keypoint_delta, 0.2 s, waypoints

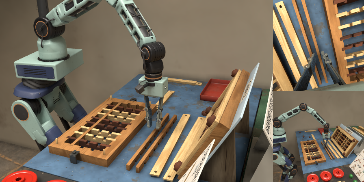R 47 595 1113, 0 100 0, -91 0 41, 22. Base. Camera 658, -1 38 92, 100 3 0

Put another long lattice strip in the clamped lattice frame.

R491507480501500500501500500
